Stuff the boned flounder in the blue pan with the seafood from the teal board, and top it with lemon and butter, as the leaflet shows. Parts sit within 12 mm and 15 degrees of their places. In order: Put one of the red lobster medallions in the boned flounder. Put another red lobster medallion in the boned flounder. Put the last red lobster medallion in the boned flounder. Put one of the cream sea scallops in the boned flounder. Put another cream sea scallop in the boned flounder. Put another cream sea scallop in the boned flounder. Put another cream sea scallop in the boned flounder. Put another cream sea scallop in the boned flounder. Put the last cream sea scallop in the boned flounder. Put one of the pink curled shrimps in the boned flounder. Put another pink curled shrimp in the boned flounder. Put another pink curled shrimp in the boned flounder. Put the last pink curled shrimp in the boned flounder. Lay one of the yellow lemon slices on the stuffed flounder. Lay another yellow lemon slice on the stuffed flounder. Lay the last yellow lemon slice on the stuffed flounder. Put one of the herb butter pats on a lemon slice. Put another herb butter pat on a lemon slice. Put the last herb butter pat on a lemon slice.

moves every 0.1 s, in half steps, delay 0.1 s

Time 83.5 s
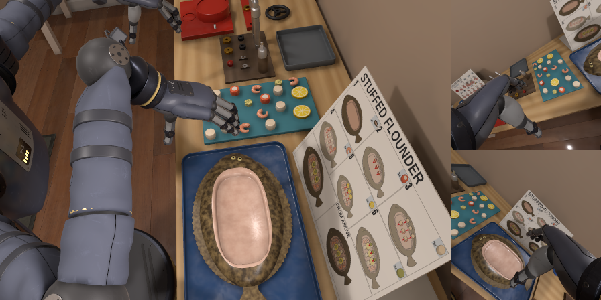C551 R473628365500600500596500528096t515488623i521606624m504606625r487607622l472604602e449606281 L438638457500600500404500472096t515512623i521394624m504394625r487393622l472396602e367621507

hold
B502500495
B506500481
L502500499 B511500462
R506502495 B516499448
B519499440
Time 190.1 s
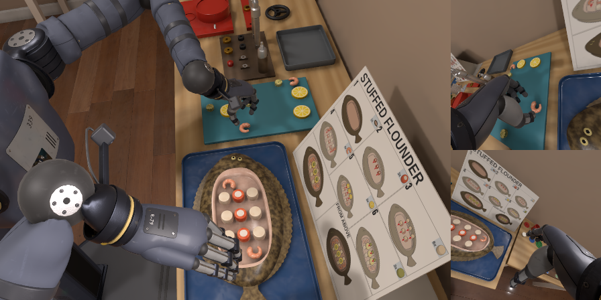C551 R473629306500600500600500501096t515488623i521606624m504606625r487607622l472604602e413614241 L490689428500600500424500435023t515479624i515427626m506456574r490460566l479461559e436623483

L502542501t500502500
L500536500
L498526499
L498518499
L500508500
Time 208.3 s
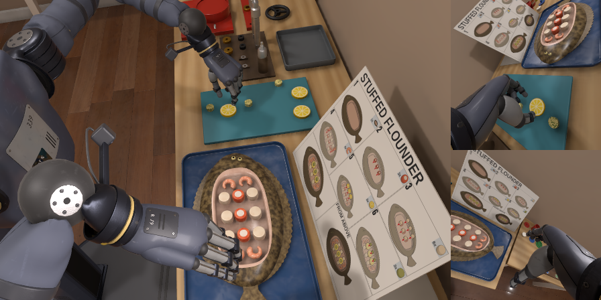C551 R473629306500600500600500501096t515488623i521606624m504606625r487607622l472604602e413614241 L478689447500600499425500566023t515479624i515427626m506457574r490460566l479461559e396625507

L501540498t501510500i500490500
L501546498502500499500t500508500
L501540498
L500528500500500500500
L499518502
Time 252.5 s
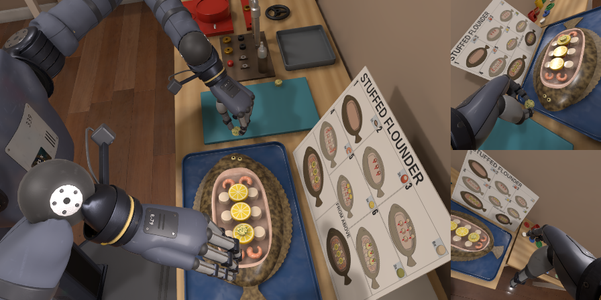C551 R473629306500600500600500501096t515488623i521606624m504606625r487607622l472604602e413614241 L485680410500600500420500561009t515470624i516438625m507455563r490457556l478458551e425613491

L500496396e569490425
L499498393e563486421
L499498393500502500500
L501500394
L500504402
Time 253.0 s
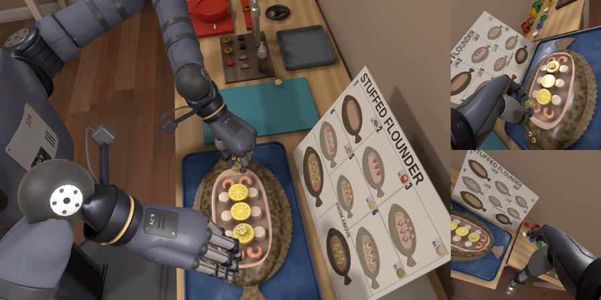C551 R473629306500600500600500501096t515488623i521606624m504606625r487607622l472604602e413613241 L486679377499600500421499561009t515470624i516438625m507455563r490457556l478458551e444610470

L499510414
L499512435e525506439
L500514458e515502457
L500512479e508508480
L500506494e504508495
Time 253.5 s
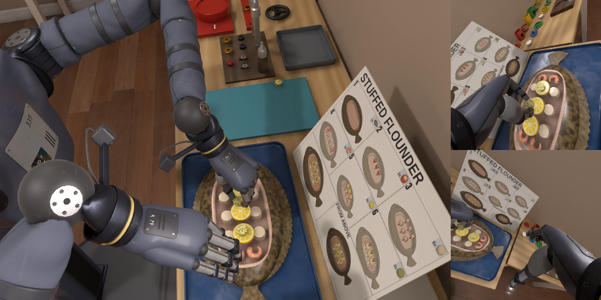C551 R473628306500600500600500501096t515488623i521606624m504606625r487607622l472604602e413613241 L486682359499600501421499561009t515470624i516438625m507455563r490457556l478458551e453612451

Le500502500
hold
L498500499
L501506498
L501518498
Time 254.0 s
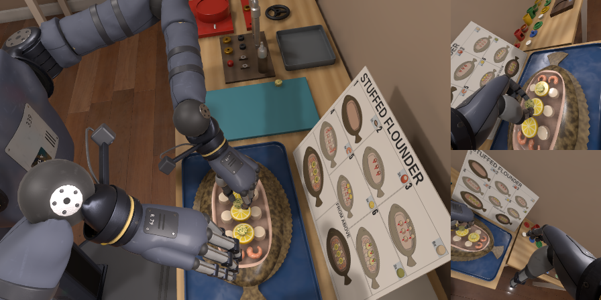C551 R473629306500600500600500501096t515488623i521606624m504606625r487607622l472604602e413614241 L486683358500600500421500561009t515470624i516438625m507455563r490457556l478458551e453613451

L501526498
L500526500
L500520500499500498500t502489497i501510497
L500514500
L500508500500500500500
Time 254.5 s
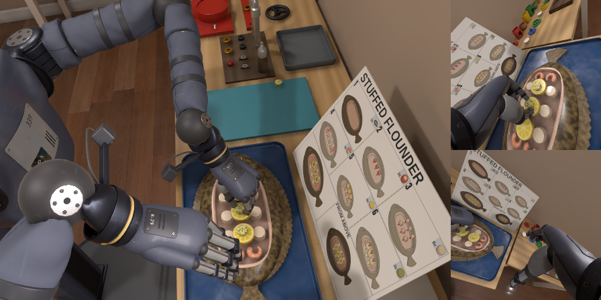C551 R473629306500600500600500501096t515488623i521606624m504606625r487607622l472604602e413614241 L486689358501600500421501561009t516470624i516438625m507455563r490457556l478458551e454617450

hold
hold
L499500502t500492498i501508498
L499502502t500497499i500503499
L500500500t500501500i500499500
L500494500t500502500i500498500
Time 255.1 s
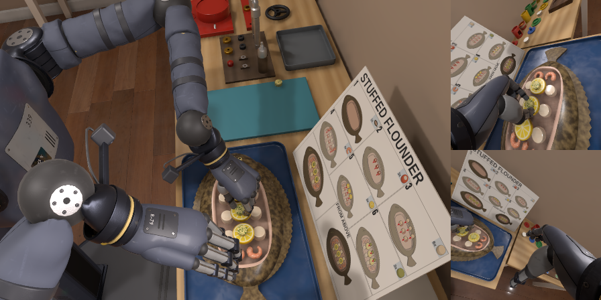C551 R473628306500600500600500501096t515488623i521606624m504606625r487607622l472604602e413614241 L486690358500600500421500561010t516471624i515438626m507455563r490457556l478458551e454618450

L501478504t500503500i500497500
L504466514t500504500i500496500e492470512
L511464539500496500500t500504500i500494500m500502503r500502504l500502504e485472535
L518468566500492500500t499503500m499500506r500501504l500501503e478478554
L523474589500488500500m499500506r500502507l501502506
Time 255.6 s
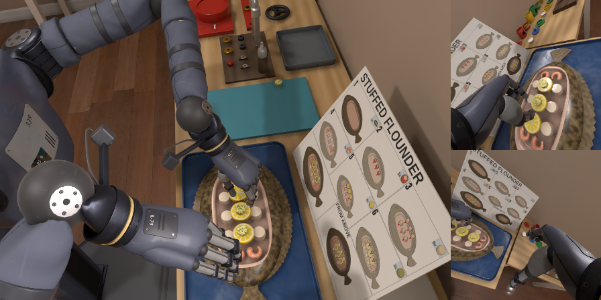C551 R473629306500600500600500501096t515488623i521606624m504606625r487607622l472604602e413614241 L487684362500600500420500560017t516475624i515432626m507455564r490458557l478459552e452613454

L526482602500488500500m500500506l500500503
L528490607500486500500m500500502r500500503l500500503
L528494607502486501500m500500502r500500502l500500502e456496568
L529496605502486501500m500500502r500500502e457496560
L529498605500488500500e456504558
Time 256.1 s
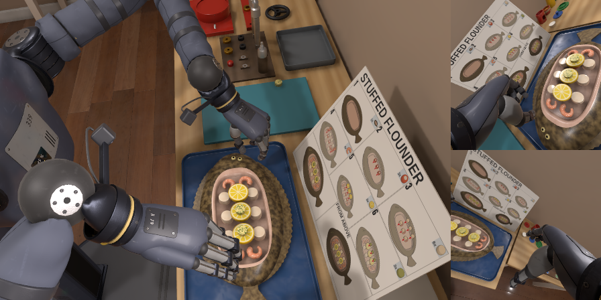C551 R473629306500600500600500501096t515488623i521606624m504606625r487607622l472604602e413614241 L494679389501600500413500550020t515477624i515429626m506456571r490459564l478460558e442611474

L528502607500488500500m500500502r500500501l501500501e455506553
L528504607500486500500e454506549
L529504605500486500500e455510545
L529504605502486501500e459510538
L527508604502486501500e463512533
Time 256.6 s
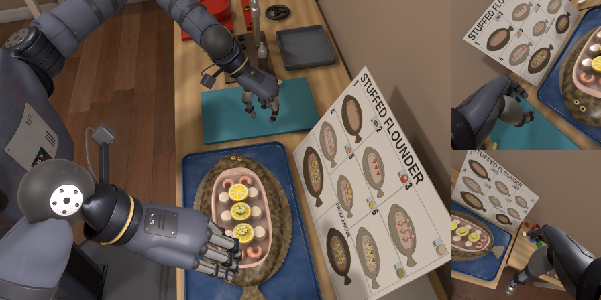C551 R473628306500600500600500501096t515488623i521606624m504606625r487607622l472604602e413613241 L503680421500600500407500538019t515477624i515429626m506456574r490460566l479460559e429613488

L529508605500486500500e467512528
L528510607500486500500e467510526
L529512605500486500500e473508519
L527514604500486500500
L528514602500486500500
